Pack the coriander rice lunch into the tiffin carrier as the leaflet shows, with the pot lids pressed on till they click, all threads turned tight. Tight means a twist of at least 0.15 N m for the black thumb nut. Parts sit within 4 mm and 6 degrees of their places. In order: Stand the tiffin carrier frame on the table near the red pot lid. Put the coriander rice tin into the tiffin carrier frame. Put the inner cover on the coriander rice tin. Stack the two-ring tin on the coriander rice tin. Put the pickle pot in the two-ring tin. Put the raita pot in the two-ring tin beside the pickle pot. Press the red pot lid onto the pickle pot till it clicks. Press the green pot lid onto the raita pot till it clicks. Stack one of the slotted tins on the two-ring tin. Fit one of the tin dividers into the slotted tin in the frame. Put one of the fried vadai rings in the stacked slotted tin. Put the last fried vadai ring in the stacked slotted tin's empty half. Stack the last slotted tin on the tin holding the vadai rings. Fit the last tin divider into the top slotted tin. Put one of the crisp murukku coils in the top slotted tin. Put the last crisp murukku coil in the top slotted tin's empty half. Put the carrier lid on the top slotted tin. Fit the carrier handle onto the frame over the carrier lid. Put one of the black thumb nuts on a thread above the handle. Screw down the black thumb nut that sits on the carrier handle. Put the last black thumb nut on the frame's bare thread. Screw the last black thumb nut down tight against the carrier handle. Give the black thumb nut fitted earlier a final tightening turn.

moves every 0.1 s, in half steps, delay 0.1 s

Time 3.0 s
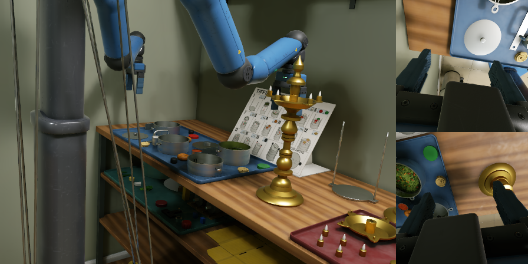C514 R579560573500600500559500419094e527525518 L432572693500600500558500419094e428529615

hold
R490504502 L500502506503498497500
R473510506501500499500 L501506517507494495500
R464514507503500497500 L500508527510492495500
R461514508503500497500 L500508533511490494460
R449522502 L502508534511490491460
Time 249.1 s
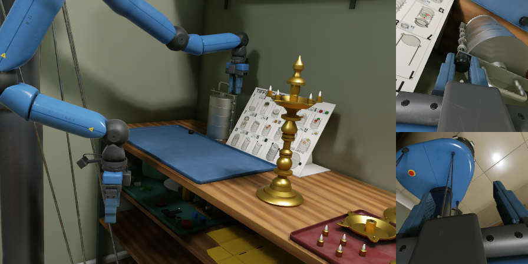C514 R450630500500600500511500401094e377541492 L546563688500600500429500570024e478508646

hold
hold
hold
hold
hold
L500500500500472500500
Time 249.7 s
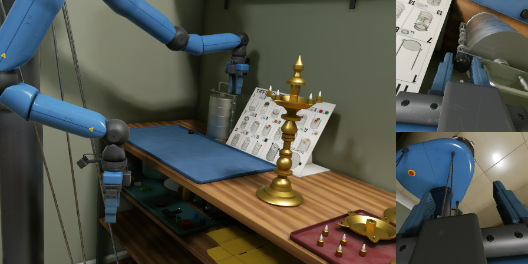C514 R450630500500600500511500401094e377541492 L546563688500600500430500572029e478508646

L500500500500438500500
L500498500500414500500
L500498500500400500500
L500500500500394500500
L499500498500394500500
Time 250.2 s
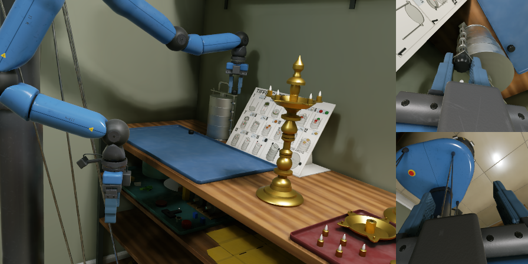C514 R450630500500600500511500401094e377541492 L546563688500600500400500509029e478508646

L499500498500394500500
L500498500500392500500
L500498500500392500500
L500500500500394500500
L500500500498394501500
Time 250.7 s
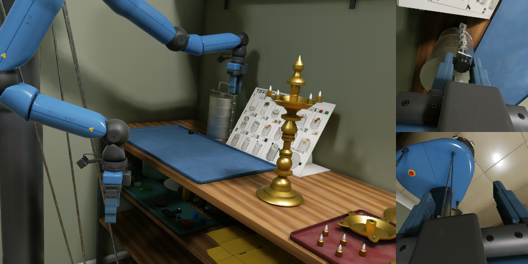C514 R450630500500600500511500401094e377541492 L546563688500600500448500414029e478508646

L500498500498392501500
L498498501500392500500
L497500499500394500500
L500500500500394500500
L500500500500392500500
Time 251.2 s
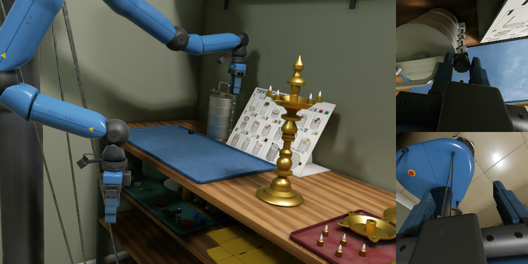C514 R450630500500600500511500401094e377541492 L546563688500600500546500411029e478508646

L500500500500392500500
L500500500500392500500
L500498500500392500500
L499498498500394500500
L499500498500394500500
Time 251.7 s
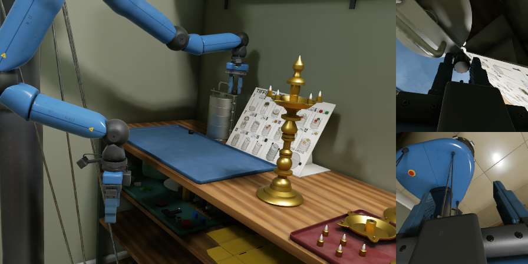C514 R450630500500600500511500401094e377541492 L546563688500600500600500492029e478508646

L500500500500392500500
L500500500500392500500
L500500500500392500500
L500500500500394500500
L500498500500394500500
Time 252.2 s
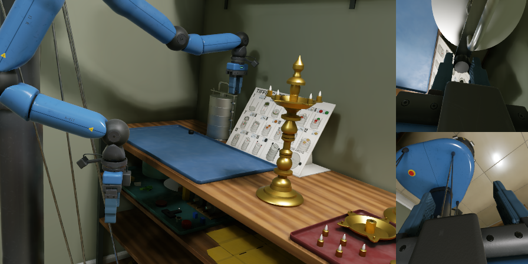C514 R450630500500600500511500401094e377541492 L546563688500600500558501581029e478508646

L500498500500392500500
L500500500500394500500
L500500500500410500500
L500500500500428500500
L500500500502458499500
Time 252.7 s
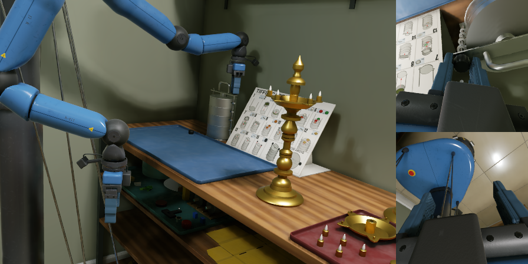C514 R450630500500600500511500401094e377541492 L546563688500600499473501596029e478507646

hold
L499498498500498500500
L500498500500500500495
hold
hold
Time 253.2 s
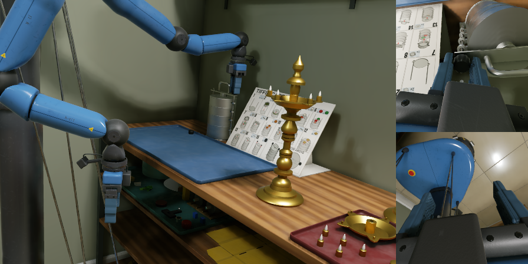C514 R450630500500600500511500401094e377541492 L546563688500600500468500595025e478508646

L500498500500500500495
hold
L500498500500500500495
L500498500500506500500
L500498500500530500500
L500498500500558500500
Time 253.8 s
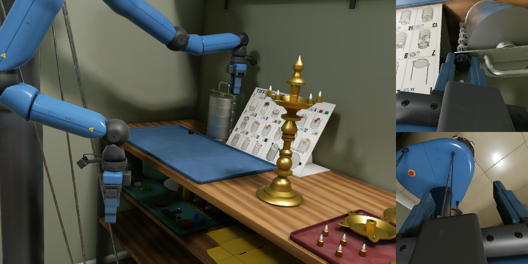C514 R450630500500600500511500401094e377541492 L546563688500600500472500596024e478508646

L500498500500584500500
L500498500500600500500
L500500500500606500500
L500500500500606500500
L500500500500606500500
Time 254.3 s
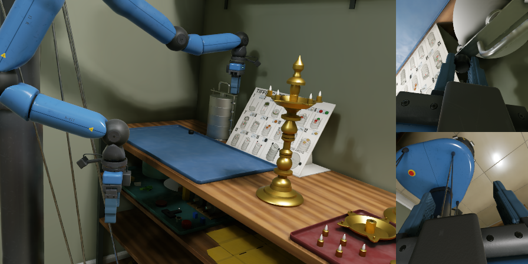C514 R450630500500600500511500401094e377541492 L546563688500600500546500589024e478508646

L500500500500608500500
L500500500500608500500
L500500500500608500500
L500500500500608500500
L500500500500606500500
